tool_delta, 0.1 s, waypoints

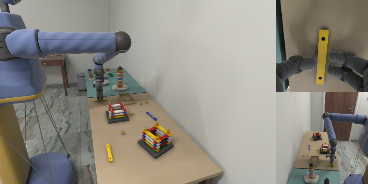R -314 631 1250, 0 100 1, 31 1 -95, 22, tips 0 -23 159, 15 22 160, -15 22 160. Base. Camera 644, 2 40 92, 100 -5 0

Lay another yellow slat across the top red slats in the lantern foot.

R499501508500500500501t500499500i500500500m500500500 B500500500
